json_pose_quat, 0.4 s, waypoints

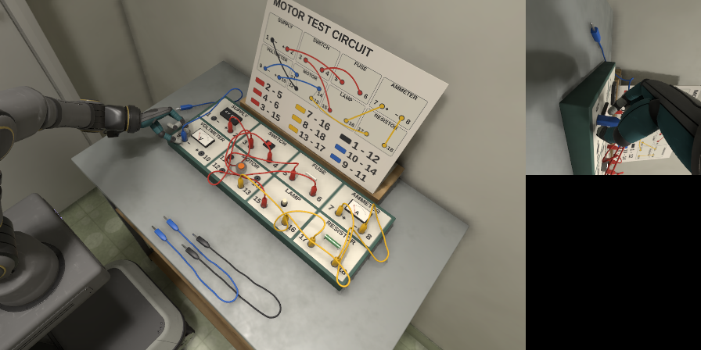R 516 15 51, 27 -70 -66, 96 18 20, 13, tips 12 21 104, 13 57 105, 6 36 58. Base. Camera 219 -493 744, 42 33 -84, 67 -74 4
{"arm": {"position": [0.516, 0.015, 0.051], "rotation": [0.367, 0.614, 0.674, -0.183], "gripper": 0.013, "thumb": [0.012, 0.021, 0.104], "index": [0.013, 0.057, 0.105], "middle": [0.006, 0.036, 0.058]}, "base": [0.000, 0.000, 0.000]}

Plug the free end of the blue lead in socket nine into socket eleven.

{"arm": {"position": [0.518, 0.057, 0.126], "rotation": [0.295, 0.603, 0.729, -0.130], "thumb": [0.013, 0.021, 0.104], "index": [0.012, 0.058, 0.105], "middle": [0.005, 0.036, 0.062]}}
